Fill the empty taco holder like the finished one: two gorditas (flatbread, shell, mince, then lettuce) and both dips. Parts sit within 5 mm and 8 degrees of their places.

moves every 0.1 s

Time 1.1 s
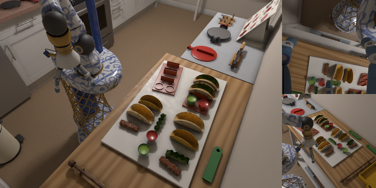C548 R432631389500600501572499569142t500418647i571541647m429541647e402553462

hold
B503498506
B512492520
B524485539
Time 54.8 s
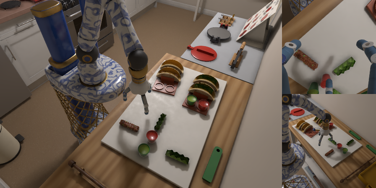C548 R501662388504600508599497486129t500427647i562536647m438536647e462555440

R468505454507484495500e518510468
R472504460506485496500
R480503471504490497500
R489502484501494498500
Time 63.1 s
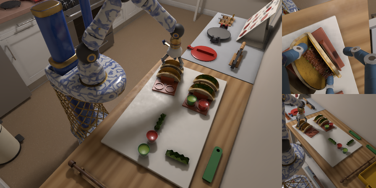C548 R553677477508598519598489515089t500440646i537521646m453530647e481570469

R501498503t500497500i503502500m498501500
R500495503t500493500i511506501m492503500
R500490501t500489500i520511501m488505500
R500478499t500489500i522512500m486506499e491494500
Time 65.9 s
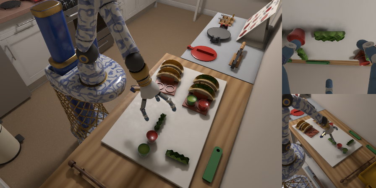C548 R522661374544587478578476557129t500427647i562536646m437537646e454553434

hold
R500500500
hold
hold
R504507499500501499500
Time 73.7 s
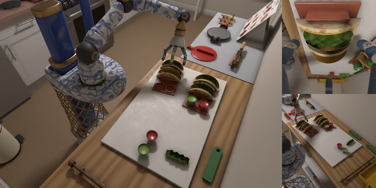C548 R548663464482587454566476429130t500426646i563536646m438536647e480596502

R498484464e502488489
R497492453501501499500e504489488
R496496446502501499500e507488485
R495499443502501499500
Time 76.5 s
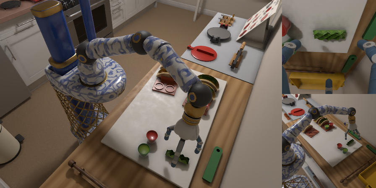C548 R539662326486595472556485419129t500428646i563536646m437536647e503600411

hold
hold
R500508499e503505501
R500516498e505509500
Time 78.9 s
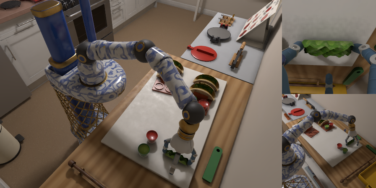C548 R537681322486595472557485419103t500434647i551532647m455526647e506608409

R500499500i493492500
R500496500i494492500
R500489501i494491500
R500475505
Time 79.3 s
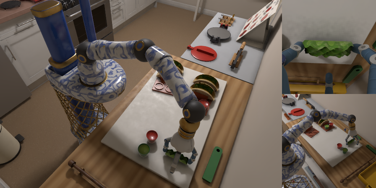C548 R537677322486595472557485419100t500435646i550531646m457525647e505607409

R500461512
R501453527500499500500
R502454542
R502467553500499500500
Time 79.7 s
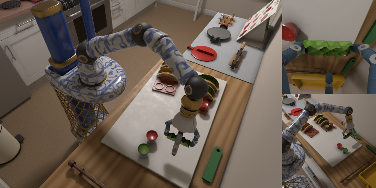C548 R538661332487595472558484420099t500435646i550531646m457525647e504595419

R502480559500499501500e497473554
R502491561e496480553
R503497561501499501500e493483550
R502500561e489485548
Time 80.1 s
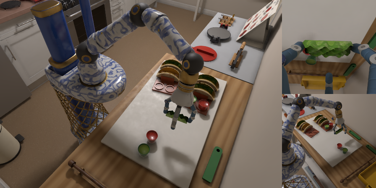C548 R539656360488595472559484421099t500436646i550531646m457525647e501584441

R501501560500498501500i495492500e487487546
R502501560e485489543
R502501561501499501500e484491541
R502502560501499501500e483493539
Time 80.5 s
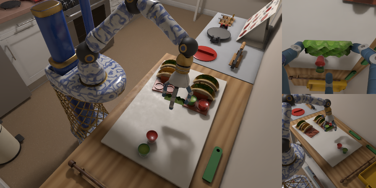C548 R539656385488595471561484422099t500435646i551530646m457525647e495579459

R502503560e482495537
R502503560500499500500e481497535
R502503560500498500500e481498534
R502503559e481500531
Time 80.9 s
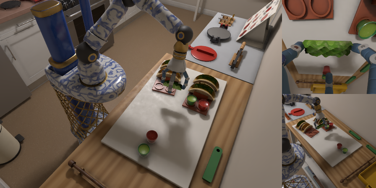C548 R540657410489595470563483424099t500435646i551530646m457525647e486577475

R502504560501499501500e482501529
R502504560501499501500e482503527
R502503558e482504525
R502503555501499500500e484505522
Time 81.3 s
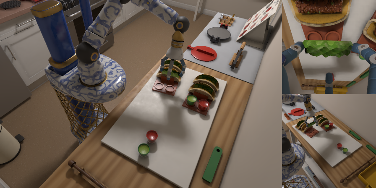C548 R541659434489595471564484425099t500435646i551530646m457525647e479579487

R502502549501499500500
R501502533
R500501519500499500500
R500500507
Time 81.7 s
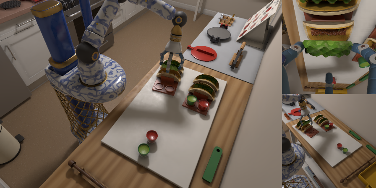C548 R541660447490595470565484426099t500435646i551530646m457525647e474580492

hold
hold
R500504499501500500500
R500508499
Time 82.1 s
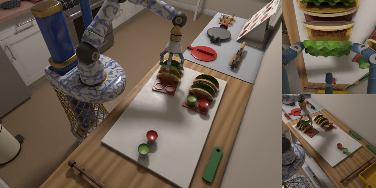C548 R542661447489595471565484425099t500435646i551530646m457525647e475580492

R501513498501500501500
R501516498
R501517499501499500500
R500515500
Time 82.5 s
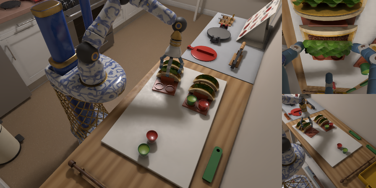C548 R542667446489595472565486426099t500435646i551530646m457525647e477582492

R500512500
R500509500
R500505500
R500503499
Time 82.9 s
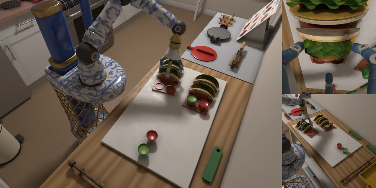C548 R542671446489595472565486426099t500435646i551530646m457525647e478583493

hold
R500500500
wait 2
R500500500t500504500i497494500
Rt500501500i499498500
Rt500499500i501500500m499500500
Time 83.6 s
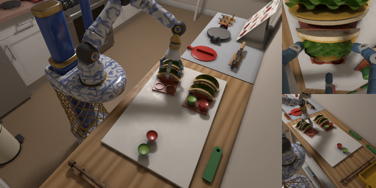C548 R542671446489595472565486426100t500435646i551530646m457525647e478584493

Rt500499500i501501500m499501500
R499499498t500498500i501501500m498501500
R498498496t500498500i502501500m497502500
R499496497t500496500i505502500m493504500
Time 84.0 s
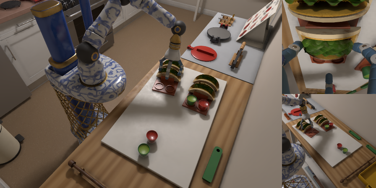C548 R542671445489595472565486426106t500432646i553532646m455526647e478583492

R499492498t500493500i509504500m484509500e499500501
R499486496500501500500t500493500i509505500m484509500
R497481491t500498500i505503500
R493482478501502499500t500502500i502501500
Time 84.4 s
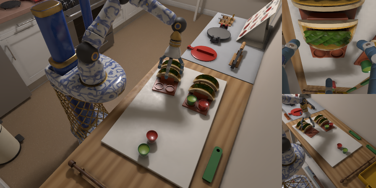C548 R541665443489596472565486425129t500426646i562536647m439535647e477581492

R488487465503503498500
R484493453503504498500
R482498448503505498500e505487476
R481500446503505498500e507489475
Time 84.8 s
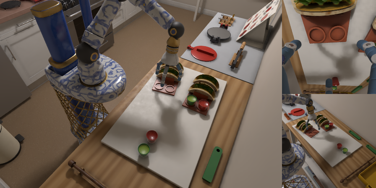C548 R534662424491597478559488421128t500428646i562536647m438536647e477575483

R481499445503505497500e508489472
R482499445503505497500e509490469
R481500445503505498500e510492467
R481500446503505498500e511494465
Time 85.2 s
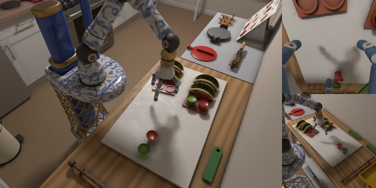C548 R526662401493598484553490416128t500428646i562536647m438536647e481570470

R482500446503505498500e512496464
R482501446503505498500e512499462
R482502446503505498500e513502461
R481503446503505498500e512504460
